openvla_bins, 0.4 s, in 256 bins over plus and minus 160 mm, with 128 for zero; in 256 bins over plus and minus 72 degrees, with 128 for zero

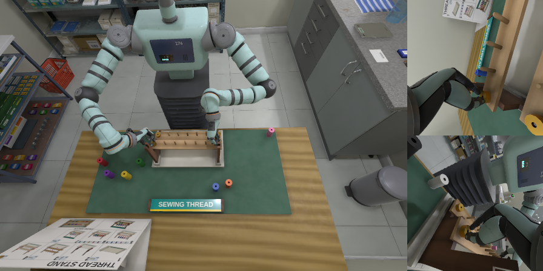R -242 32 872, 46 51 73, 32 -86 39, 2, tips 13 29 105, 14 50 106, 5 37 62. L 65 28 855, 43 57 69, 32 -82 48, 1, tips 11 -30 104, 13 -50 106, 5 -37 62. Base. Camera 913, -5 -48 -88

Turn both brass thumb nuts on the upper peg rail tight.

129 128 131 132 158 185 6 128 128 128 127 128 128 128 128 128 129 128 132 132 157 180 10 129 129 128 128 128 128 128 128 128 128 128 128
